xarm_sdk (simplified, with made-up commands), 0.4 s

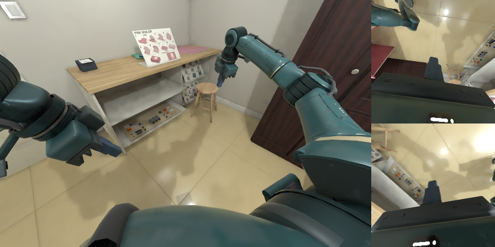R 577 -446 911, 24 -4 -97, -96 11 -24, 0. L 334 43 940, 10 -36 -93, 97 26 0, 0. Base. Head -25 42. Camera 105 -35 1183, 67 -31 -67, -42 -91 0
right.set_servo_cartesian([577.2, -445.7, 910.8, -166.2, -0.6, -96.9])
right.set_gripper_position(0)
left.set_servo_cartesian([333.6, 42.8, 940.3, 180.0, 21.8, 104.8])
left.set_gripper_position(0)
base.move(0.0, 0.0, 0.0)
head.move(-25.0, 42.0)

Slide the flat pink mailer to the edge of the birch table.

right.set_servo_cartesian([577.2, -445.8, 910.7, -166.2, -0.6, -96.9])
right.set_gripper_position(2)
left.set_servo_cartesian([333.6, 42.9, 940.4, 180.0, 21.8, 104.8])
left.set_gripper_position(4)
base.move(64.9, -66.7, 2.1)
